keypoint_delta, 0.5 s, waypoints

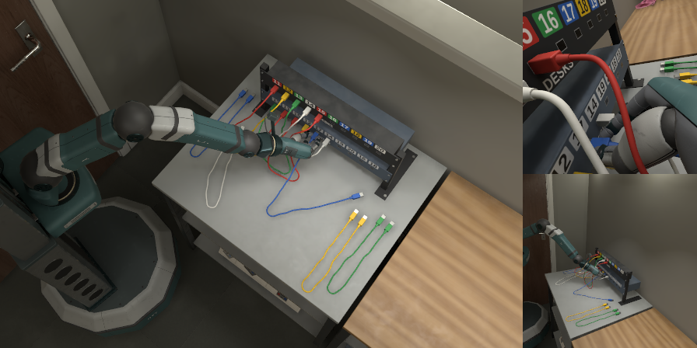R 138 1577 779, 51 53 67, 76 8 -64, 1, tips 14 36 124, 16 59 126, 6 45 62. Base. Camera 2480, -1 92 38, 100 1 0

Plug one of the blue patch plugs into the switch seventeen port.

R499500501504501498497500503t502508498i502491497m500499504 B500500501
